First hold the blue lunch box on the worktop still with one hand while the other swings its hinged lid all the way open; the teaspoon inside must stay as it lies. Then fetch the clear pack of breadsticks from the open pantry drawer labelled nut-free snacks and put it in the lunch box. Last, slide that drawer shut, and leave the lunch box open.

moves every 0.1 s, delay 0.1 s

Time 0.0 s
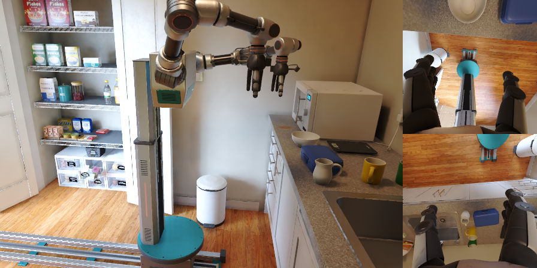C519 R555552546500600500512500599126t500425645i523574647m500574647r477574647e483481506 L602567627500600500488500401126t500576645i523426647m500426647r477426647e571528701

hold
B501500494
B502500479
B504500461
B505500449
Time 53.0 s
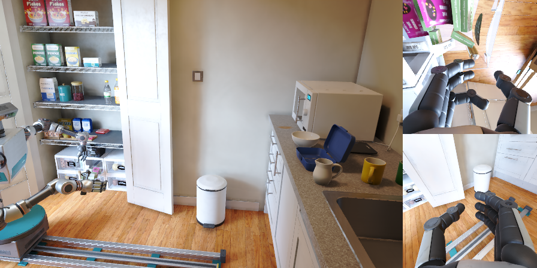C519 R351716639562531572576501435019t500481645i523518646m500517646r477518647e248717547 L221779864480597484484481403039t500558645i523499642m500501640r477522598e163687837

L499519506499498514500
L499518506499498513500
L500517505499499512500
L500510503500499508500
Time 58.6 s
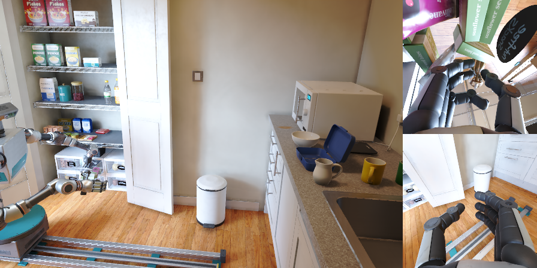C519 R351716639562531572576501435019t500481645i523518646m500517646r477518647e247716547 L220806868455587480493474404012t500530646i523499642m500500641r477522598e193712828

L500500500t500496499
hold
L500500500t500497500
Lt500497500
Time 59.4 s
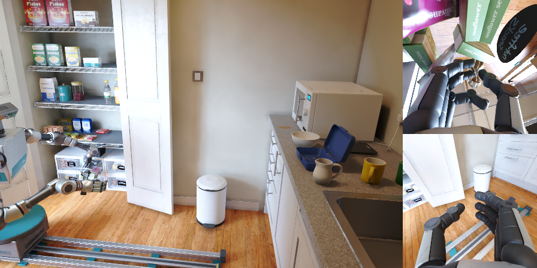C519 R351716639562531572576501435019t500481645i523518646m500517646r477518647e247716547 L220806867455587480493474404007t500525646i523499642m500500641r477522598e193712828

Lt500496499
hold
Lt500497500
Lt500497500
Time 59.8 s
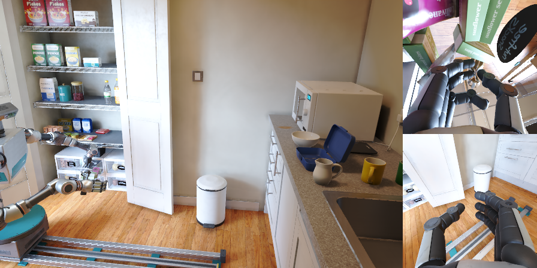C519 R351716639562531572576501435019t500481645i523518646m500517646r477518647e247716547 L220806868455587480493474404005t500523645i523499642m500500641r477522598e193712828

Lt500497500
Lt500497499
Lt500496499
hold
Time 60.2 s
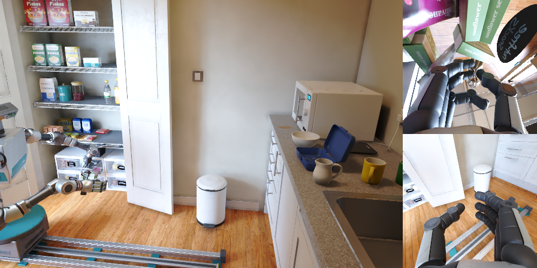C519 R351716639562531572576501435019t500481645i523518646m500517646r477518647e247716547 L220806867455587480493474404004t500521645i523499642m500500641r477522598e193712828

hold
hold
Lt500498500
hold
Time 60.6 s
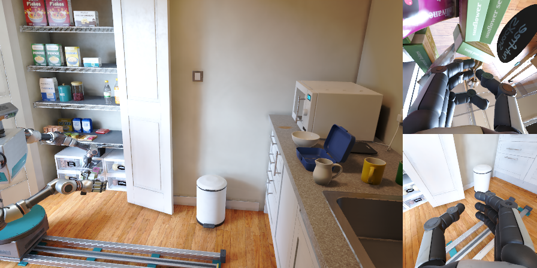C519 R351716639562531572576501435019t500481645i523518646m500517646r477518647e247716547 L220806867455587480493474404003t500520645i523499642m500500641r477522598e193712828

hold
hold
hold
hold
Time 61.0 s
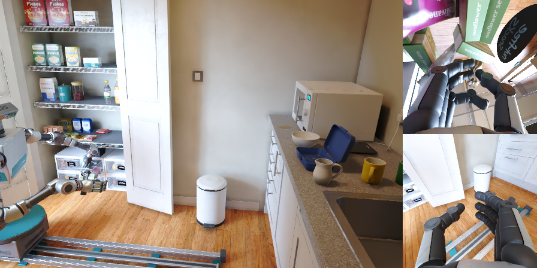C519 R351716639562531572576501435019t500481645i523518646m500517646r477518647e247716547 L220806867455587480493474404002t500520645i523499642m500499641r477522598e193712828

hold
hold
hold
hold
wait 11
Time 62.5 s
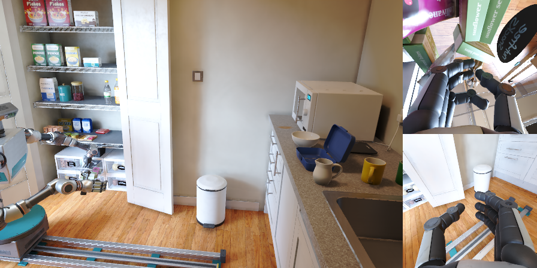C519 R351716639562531572576501435019t500481645i523518646m500517646r477518647e247716547 L220806867455587480493474404002t500520645i523499642m500499641r477522598e193712828

hold
hold
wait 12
L500494500
L501486500
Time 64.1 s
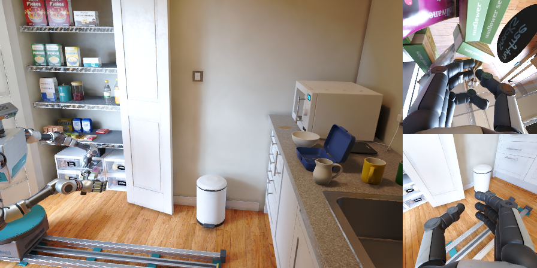C519 R351716639562531572576501435019t500481645i523518646m500517646r477518647e247716547 L220806867455587479493474404002t500520645i523499642m500499641r477522598e193712828

L502483500
L502483500
L501484500
L501483499
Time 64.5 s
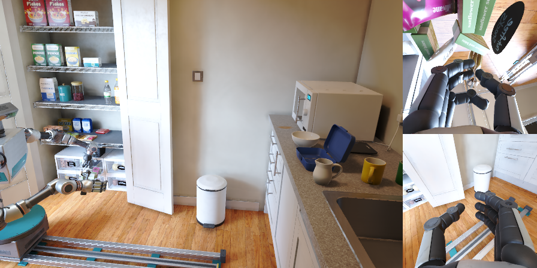C519 R351716639562531572576501435019t500481645i523518646m500517646r477518647e247717547 L220799868455587480493474404002t500520645i523499642m500499641r477522598e189707830

L501476497
L501468495e486479509
L501464495
L500463494
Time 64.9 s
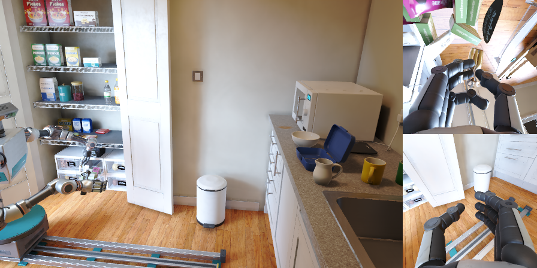C519 R351716639562531572576501435019t500481645i523518646m500517646r477518647e247717547 L221787866455587480493474404002t500520645i523499642m500499641r477522598e184701834

L501463494
L501466495
L501480497
L500494499
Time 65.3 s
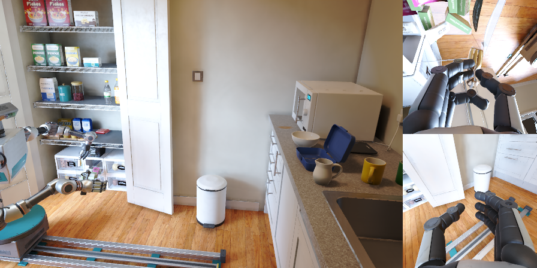C519 R351716639562531572576501435019t500481645i523518646m500517646r477518647e247717547 L221772864455587480493474404002t500520645i523499642m500499641r477522598e177693836

hold
hold
hold
hold
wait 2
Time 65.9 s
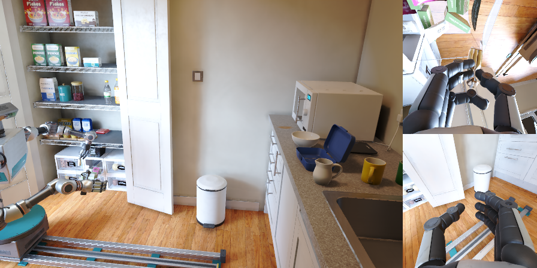C519 R351716639562531572576501435019t500481645i523518646m500517646r477518647e247717547 L221772864455587480493474404002t500520645i523499642m500499641r477522598e176692836

L504482487
L508465474
L509457470
L509458469
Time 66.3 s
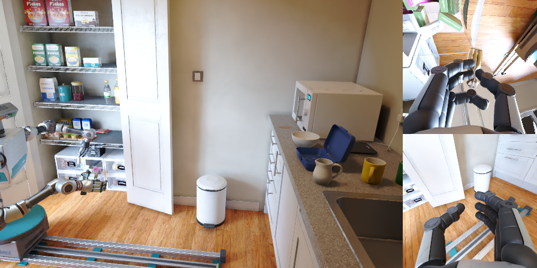C519 R351716639562531572576501435019t500481645i523518646m500517646r477518647e248717547 L223762856455587480493474404002t500520645i523499642m500499641r477522598e173689837

L511460469
L514462468
L519466466501498499500
L524470465503496497500
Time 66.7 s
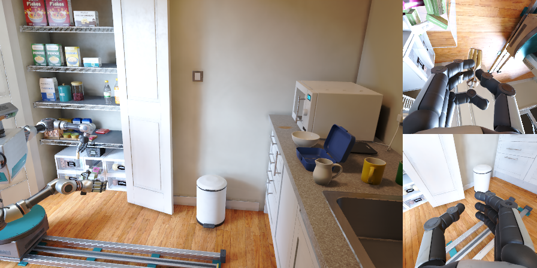C519 R351716639562531572576501435019t500481645i523518646m500517646r477518647e247717547 L229745843456588481493475403002t500520645i523499642m500499641r477522598e171685837

L528475464504494495500
L532480464505493493500e514495500
L534484465506493492500e518496499
L536486465506494492500
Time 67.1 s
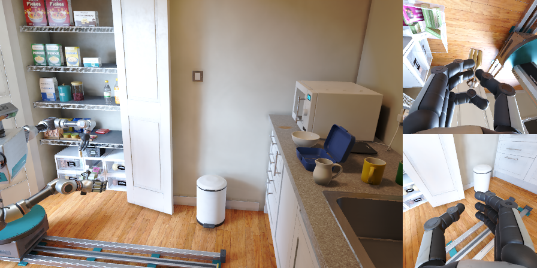C519 R351716639562531572576501435019t500481645i523518646m500517646r477518647e248717547 L242734827465593485499483401002t500520645i523499642m500499641r477522598e175684837

L536487465506494492500
L536487465506493492500
L536487465506493492500
L536488465506493493500
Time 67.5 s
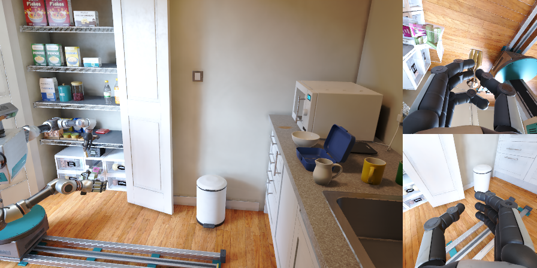C519 R351716639562531572576501435019t500481645i523518646m500517646r477518647e248717547 L259729811478597492508493401002t500520645i523499642m500499641r477522598e187684836

L536488465506493493500e534494491
L535488465506494492500e534491489
L535487465507494491500e533488488
L535488465507494492500e535484486
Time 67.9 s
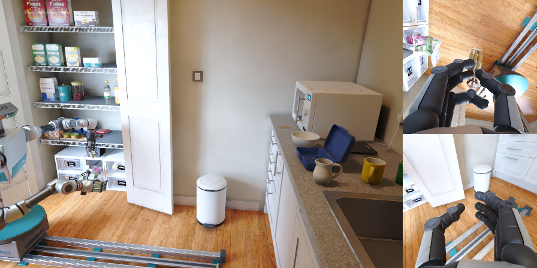C519 R351716639562531572576501435019t500481645i523518646m500517646r477518647e247716547 L275723796489599500517502402002t500520645i523499642m500499641r477522598e202682831

L536488465506493492500e537487482
L536487465506493492500e537483479
L536487465507494492500e536483477
L536487465507494492500e535488475
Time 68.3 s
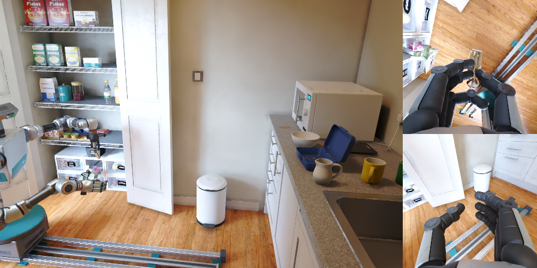C519 R351716639562531572576501435019t500481645i523518646m500517646r477518647e248717547 L291718781501600510528509405002t500520645i523499642m500499641r477522598e218675824

L536488466506494492500
L536488466507494492500
L536488465507494492500
L536488464507493491500
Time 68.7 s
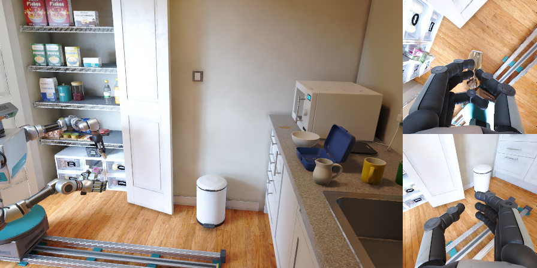C519 R351716639562531572576501435019t500481645i523518646m500517646r477518647e247717547 L307712766510597521538516409002t500519645i523499642m500500641r477522598e235671810

L536487465507493491500
L536487465507494492500e531511455
L536488465507494492500e532523448
L536490465507494492500e527517446
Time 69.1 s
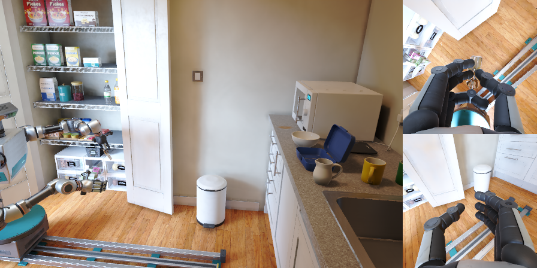C519 R351716639562531572576501435019t500481645i523518646m500517646r477518647e248716547 L324706750519593532550519415002t500519645i523499642m500500641r477522598e250670791

L536489464507494491500e522505444
L533489467507494492500e516494447
L520493480504497495500e509493467
L507497494501499497500
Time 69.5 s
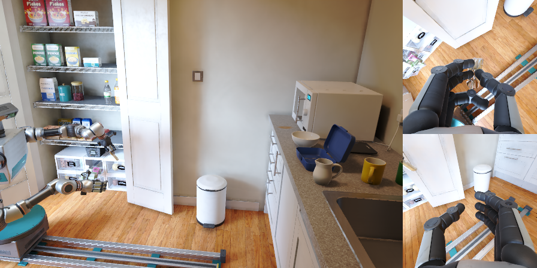C519 R351716639562531572576501435019t500481645i523518646m500517646r477518647e248717547 L338701735525587543559521422002t500519645i523499642m500500641r477522598e260673766

hold
hold
hold
hold
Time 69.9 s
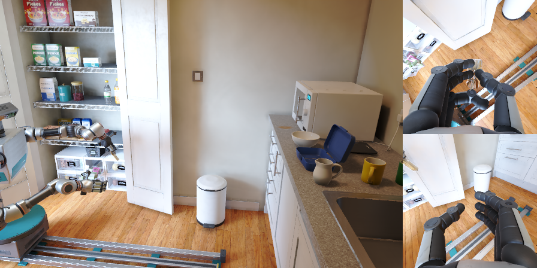C519 R351716639562531572576501435019t500481645i523518646m500517646r477518647e247716547 L339701735526586543560520423001t500519645i523499642m500500641r477522598e261672764

R500498500 L500498501
R500495500e500495500 L500495500e500495500
R500491500e500491500 L499492500e500491500
R500489500e500488500 L499489500e500488500
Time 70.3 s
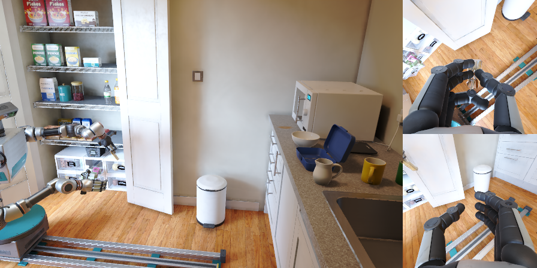C519 R351715639562531572576501435019t500481645i523518646m500517646r477518647e248716547 L339700735526586543560520423001t500519645i523499642m500500641r477522598e261671764

R500487500e500485500 L500486500e500486500
R500483500e500482500 L500482500e500482500
R500480500e500480500 L500479500e500480500
R500477500e500479500 L500477501e500479499
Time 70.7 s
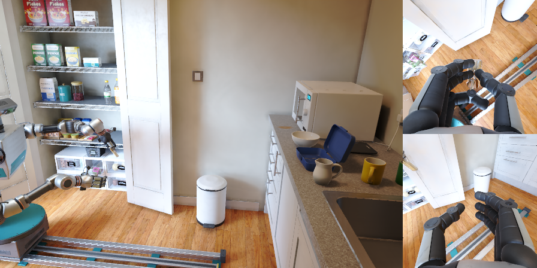C519 R351708639562531572576501435019t500481645i523518646m500517646r477518647e248709547 L339692735526586543560520423001t500519645i523499642m500500641r477522598e261665764

R500474500e501478500 L500475500e500477499
R500476500e501479500 L500476500e500478499
R500480500e500480500 L500480500e500480499
R500480500e500480500 L500480500e500480500
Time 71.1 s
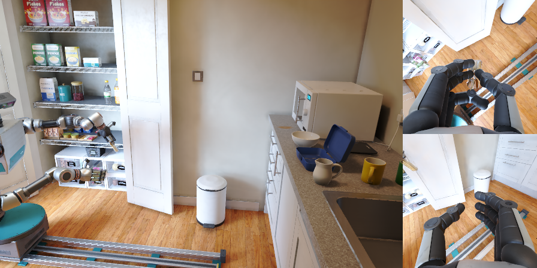C519 R351697639562531572576501435019t500481645i523518646m500517646r477518647e248699547 L339682735526586543560520423001t500519645i523499642m500500641r477522598e261655764

R500480500e500480500 L500479500e500479500
R500479500e500480500 L500479500e500479500
R500481500e500480500 L500482500e500481500
R500481500e500480500 L500481500e500481500
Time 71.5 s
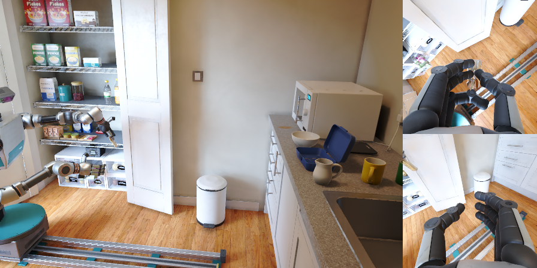C519 R351688639562531572576501435019t500481645i523518646m500517646r477518647e248691547 L339673735526586543560520423001t500519645i523499642m500500641r477522598e261646764

R500481500e500480500 L500481500e500480500
R500479500e500480500 L500479500e500479499
R500480500e500480500 L500480500e500480499
R500481500e500481500 L500481500e500481500
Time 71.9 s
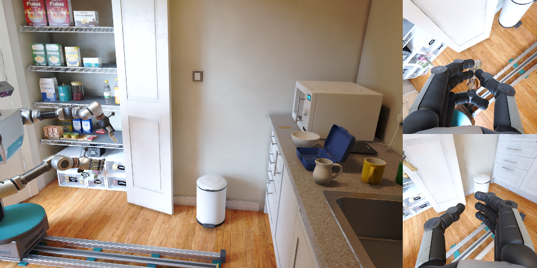C519 R351679639562531572576501435019t500481645i523518646m500517646r477518647e248682547 L339664736526586543560520423001t500519645i523499642m500500641r477522598e261637764

R500481500e500481500 L500481500e500481500
R500481500e500481500 L500481500e500481500
R500481500e500481500 L500481500e500481499
R500483500e499482500 L500482500e500482500
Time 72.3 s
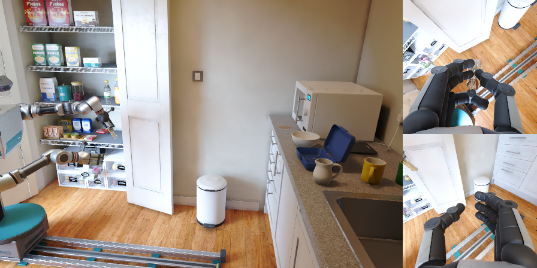C519 R351671639562531572576501435019t500481645i523518646m500517646r477518647e248673547 L339656735526586543560520423001t500519645i523499642m500500641r477522598e261629764

R500481500e500480500 L500480500e500480500
R500479500e500480500 L500480500e500480500
R500480500e500480500 L500480500e500480500
R500481500e500480500 L500481500e500480500
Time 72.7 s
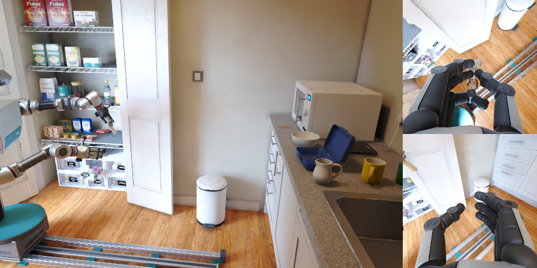C519 R351662639562531572576501435019t500481645i523518646m500517646r477518647e248664547 L339647735526586543560520423001t500519645i523499642m500500641r477522598e261620764

R500481500e499480500 L500481500e500481500
R500479500e500479500 L500479500e500480500
R500478500e500479500 L500478500e500478499
R500480500e500480500 L500479500e500479500
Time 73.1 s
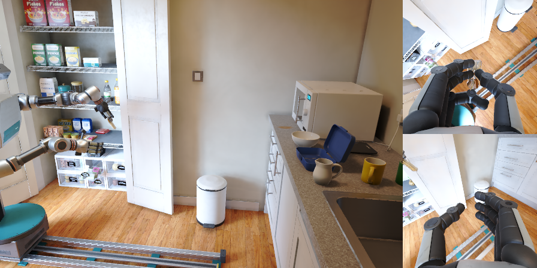C519 R351653639562531572576501435019t500481645i523518646m500517646r477518647e248655547 L339638736526586543560520423001t500519645i523499642m500500641r477522598e261611764

R500480500e500480500 L500480500e500480500
R500481500e500480500 L500481500e500480500
R500480500e500480500 L500480500e500480500
R500480500e500480500 L500480500e500480500
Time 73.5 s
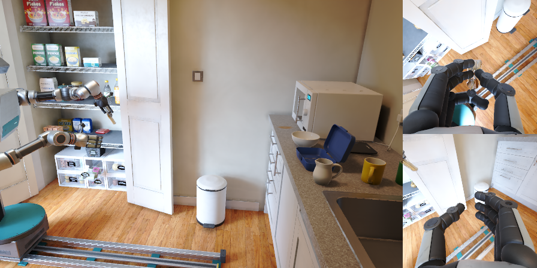C519 R351644639562531572576501435019t500481645i523518646m500517646r477518647e248646547 L339629735526586543560520423001t500519645i523499642m500500641r477522598e261602764

R500480500e500480500 L500480500e500480500
R500479500e500480500 L500479500e500480500
R500480500e500480500 L500480500e500480500
R500481500e500480500 L500481500e500480500
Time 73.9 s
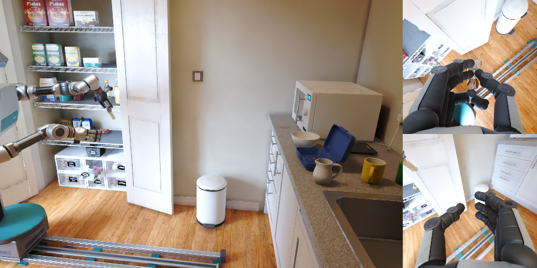C519 R351635639562531572576501435019t500481645i523518646m500517646r477518647e248637547 L339620736526586543560520423001t500519645i523499642m500500641r477522598e261593764

R500480500e500480500 L500480500e500480500
R500480500e500480500 L500479500e500480500
R500480500e500480500 L499480500e500480500
R500481500e500480500 L499481500e500480500
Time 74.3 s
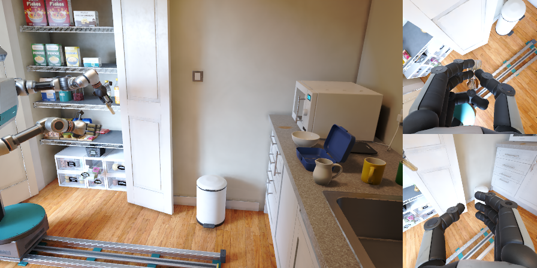C519 R351626639562531572576501435019t500481645i523518646m500517646r477518647e248629547 L339611735526586543560520423001t500519645i523499642m500500641r477522598e261584764

R500482500e499481500 L500482500e500481500
R500484500e499481500 L500484500e500482500
R500487500e499483500 L500487500e500484500
R500490500e499489500 L500490500e500489500
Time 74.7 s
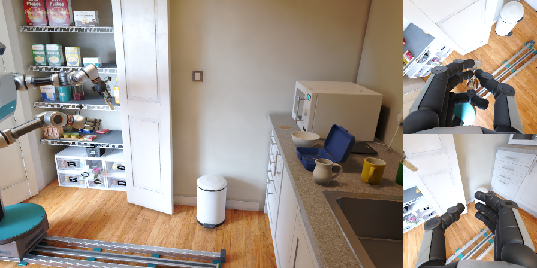C519 R351619639562531572576501435019t500481645i523518646m500517646r477518647e248620547 L339603735526586543560520423001t500519645i523499642m500500641r477522598e260576764

R500494500e499494500 L500494500e500493500
R500497500 L501497500
hold
L500499500
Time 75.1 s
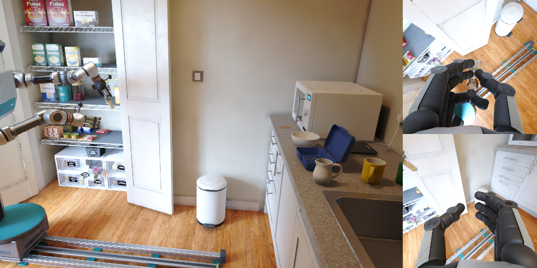C519 R351617639562531572576501435019t500481645i523518646m500517646r477518647e247616547 L339601735526586543560520423001t500519645i523499642m500500641r477522598e261572764

hold
hold
hold
hold
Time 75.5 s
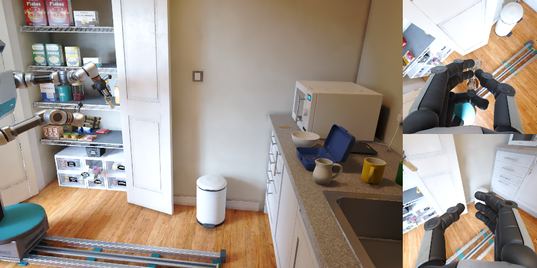C519 R351617639562531572576501435019t500481645i523518646m500517646r477518647e248617547 L339601735526586543560520423001t500519645i523499642m500500641r477522598e261572764

hold
B502499498
B503499497
B504499496
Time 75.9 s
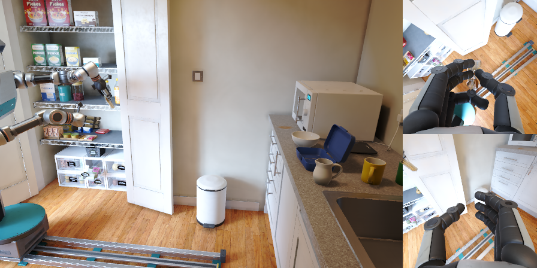C519 R351616638562531572575501434019t500481645i523518646m500517646r477518647e248617547 L340601735526586543560520422001t500519645i523499642m500500641r477522598e261572764

B505498494
B507497493
B507497493
B508498492
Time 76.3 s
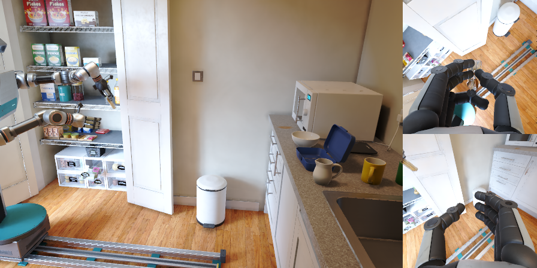C519 R353616634563531571574501433019t500481645i523518646m500517646r477518647e248617545 L343601731527586542558520421001t500519645i523499642m500500641r477522598e265572762

B509498491
B509497491
B509497490
B509497490
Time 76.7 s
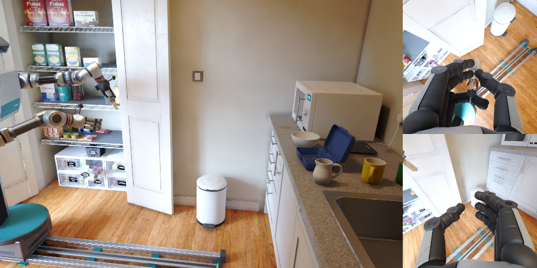C519 R356616629565531569572501431019t500481645i523518646m500517646r477518647e248617543 L349601726528586542556520420001t500519645i523499642m500500641r477522598e271572759

B509497491
B509497491
B508498491
B508498492
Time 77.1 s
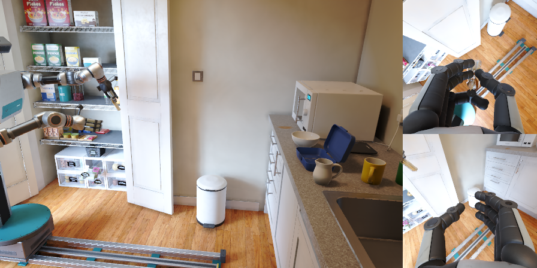C519 R359616623567531567570501429019t500481645i523518646m500517646r477518647e248617540 L354601720529586541554520418001t500519645i523499642m500500641r477522598e278572756

B507498494
B506498495
B504499495
B503500496
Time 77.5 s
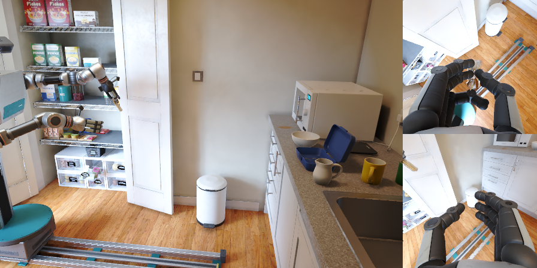C519 R361617619569531566569501428019t500481645i523518646m500517646r477518647e249617538 L358601717530586540552520417001t500519645i523499642m500500641r477522598e282572753

hold
B501499500
B501499499
B502500498
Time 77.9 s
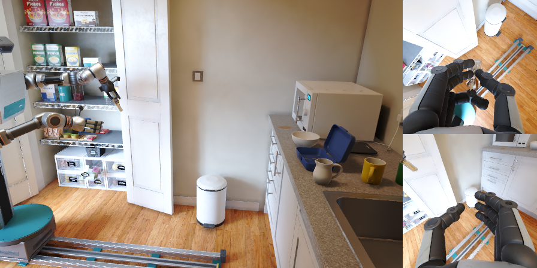C519 R361616618569531565569501427019t500481645i523518646m500517646r477518647e249617537 L359601716530586540552520417001t500519645i523499642m500500641r477522598e284572752

B504500496
B505498495
B506498494
B507499493
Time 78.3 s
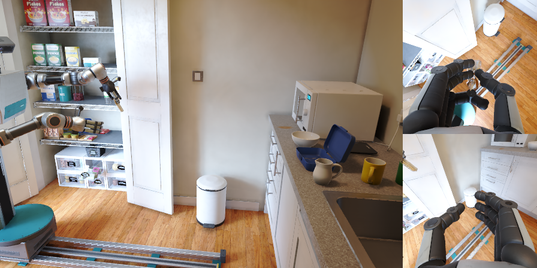C519 R362616616570531564568501426019t500481645i523518646m500517646r477518647e249617536 L361601713531586540551520416001t500519645i523499642m500500641r477522598e286572751

B508498492
B509498492
B509498491
B509498491
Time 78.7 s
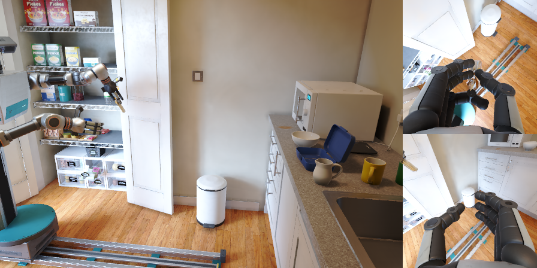C519 R364616611571531563566501425019t500481645i523518646m500517646r477518647e249617535 L366601709532586539548520415001t500519645i523499642m500500641r477522598e292572748

B510498491
B510498491
B509498490
B509498491
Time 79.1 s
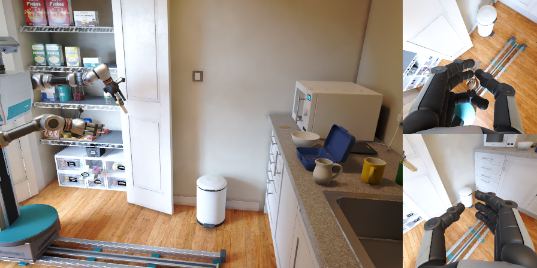C519 R367616606573531561564501423019t500481645i523518646m500517646r477518647e250616533 L371601703533586538546520414001t500519645i523499642m500500641r477522598e298572745

B508499492
B507499493
B506499494
B506499495
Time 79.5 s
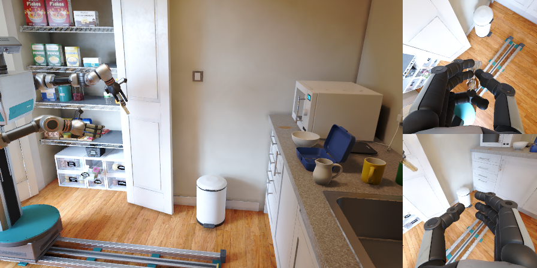C519 R369616601575531559562501421019t500481645i523518646m500517646r477518647e249617531 L375601698534586537544520413001t500519645i523499642m500500641r477522598e303572741

B504499496
B502500498
hold
B501500499
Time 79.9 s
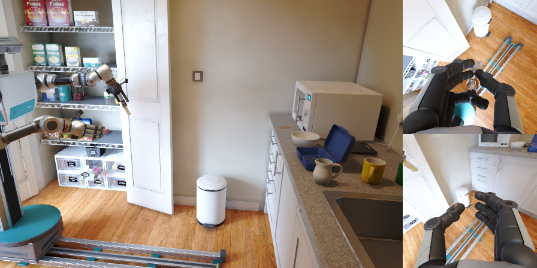C519 R370617599575531558561501421019t500481645i523518646m500517646r477518647e250617530 L377601696534586537543521412001t500519645i523499642m500500641r477522598e306572740

B502499498
B504499497
B505500495
B506499494
